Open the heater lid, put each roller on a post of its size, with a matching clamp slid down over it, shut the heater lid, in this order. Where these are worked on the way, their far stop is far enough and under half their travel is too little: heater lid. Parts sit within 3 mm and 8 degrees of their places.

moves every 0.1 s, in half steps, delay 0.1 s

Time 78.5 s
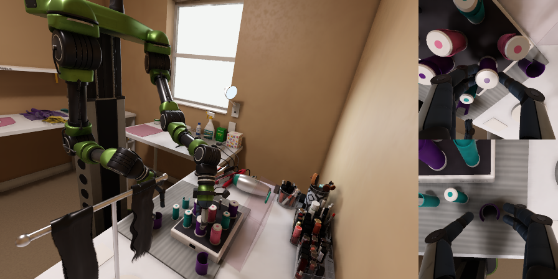C518 R464626401538591484460500408051t500465645i512534647m488533646e366582444 L509619387500600501511501401030t500524645i512476646m488477646e461554477

R498540502i500495500 Lt500502500i500498500m500498500
R498530502t500505500i500495500m500496500 L499496504t500502500i500497500m500497500
R500520502t500505500i500495500m500496500 L499480504
Rt500505500i500495500m500496500 L499458506
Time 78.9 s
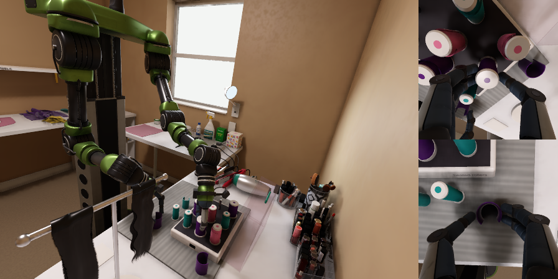C518 R464631401538591484460500408042t500470645i512529647m488529646e366582445 L509619387500600501511501401035t500526645i512474646m488474647e461554477

Rt500504500i500495500m500496500 L502438520500498500500i500500499
R498498502t500499500i500499500m500499500 L505428542t500503500i500498500m500497500
R498486502t500503499i500497499m500498500 L510432578500494500500t500507500i500494500m500494500
R500468502t500508498i500494498m500495499 L515442609500494500500t500507500m500494500
